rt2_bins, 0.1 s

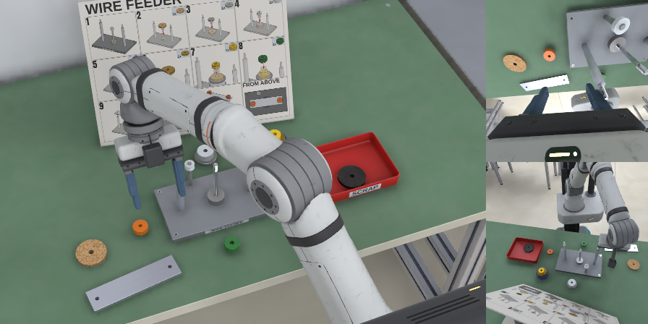R 597 96 969, -41 10 -91, -26 -96 1, 73. Camera -191 506 2099, 52 -39 -76, -59 -81 2

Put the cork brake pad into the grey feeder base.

0 133 147 124 128 128 128 87
